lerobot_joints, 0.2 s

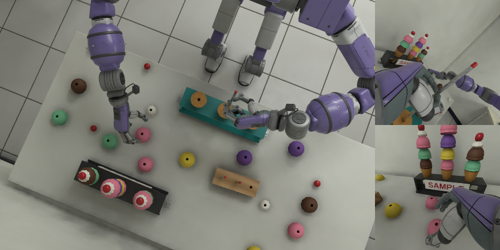R joints 90 60 -77 90 86 -27 34, 593 -210 817, 0 57 -82, 100 0 0, 66, tips 15 6 124, 24 87 126, 7 87 126, -10 40 66. L joints 72 60 -50 117 131 -39 17, 415 39 1005, -49 -84 -24, -87 50 0, 0, tips 17 -35 106, 19 -54 108, 7 -45 64, -10 -42 57. Torso joints 373. Base. Camera 695 16 2256, -12 -5 -99, -37 93 0
{"right_j1.pos": 89.6, "right_j2.pos": 59.9, "right_j3.pos": -77.4, "right_j4.pos": 89.9, "right_j5.pos": 86.0, "right_j6.pos": -27.3, "right_j7.pos": 34.4, "right_grip.pos": 68, "right_thumb_x.pos": 14.7, "right_thumb_y.pos": 6.5, "right_thumb_z.pos": 124.5, "right_index_x.pos": 24.0, "right_index_y.pos": 86.8, "right_index_z.pos": 125.5, "right_middle_x.pos": 6.7, "right_middle_y.pos": 87.4, "right_middle_z.pos": 125.6, "right_ring_x.pos": -9.8, "right_ring_y.pos": 40.1, "right_ring_z.pos": 65.9, "left_j1.pos": 72.2, "left_j2.pos": 59.9, "left_j3.pos": -49.6, "left_j4.pos": 117.0, "left_j5.pos": 131.4, "left_j6.pos": -38.8, "left_j7.pos": 17.2, "left_grip.pos": 0, "left_thumb_x.pos": 17.4, "left_thumb_y.pos": -35.3, "left_thumb_z.pos": 105.9, "left_index_x.pos": 18.9, "left_index_y.pos": -53.6, "left_index_z.pos": 107.6, "left_middle_x.pos": 6.5, "left_middle_y.pos": -44.6, "left_middle_z.pos": 64.3, "left_ring_x.pos": -10.1, "left_ring_y.pos": -42.4, "left_ring_z.pos": 56.5, "t1.pos": 372.9, "forward.pos": 0.0, "left.pos": 0.0, "turn_left.pos": 0.0}

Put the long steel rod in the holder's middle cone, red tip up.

{"right_j1.pos": 89.6, "right_j2.pos": 59.9, "right_j3.pos": -77.4, "right_j4.pos": 89.9, "right_j5.pos": 85.9, "right_j6.pos": -27.3, "right_j7.pos": 34.5, "right_grip.pos": 69, "right_thumb_x.pos": 14.8, "right_thumb_y.pos": 7.0, "right_thumb_z.pos": 124.5, "right_index_x.pos": 24.0, "right_index_y.pos": 86.2, "right_index_z.pos": 125.5, "right_middle_x.pos": 6.7, "right_middle_y.pos": 87.6, "right_middle_z.pos": 125.6, "right_ring_x.pos": -9.8, "right_ring_y.pos": 40.1, "right_ring_z.pos": 66.0, "left_j1.pos": 72.0, "left_j2.pos": 59.8, "left_j3.pos": -49.8, "left_j4.pos": 116.9, "left_j5.pos": 131.2, "left_j6.pos": -38.6, "left_j7.pos": 17.1, "left_grip.pos": 0, "left_thumb_x.pos": 18.6, "left_thumb_y.pos": -38.4, "left_thumb_z.pos": 104.5, "left_index_x.pos": 19.9, "left_index_y.pos": -50.1, "left_index_z.pos": 105.9, "left_middle_x.pos": 6.5, "left_middle_y.pos": -44.1, "left_middle_z.pos": 64.6, "left_ring_x.pos": -10.1, "left_ring_y.pos": -42.1, "left_ring_z.pos": 57.1, "t1.pos": 372.9, "forward.pos": 0.1, "left.pos": 0.1, "turn_left.pos": 0.0}
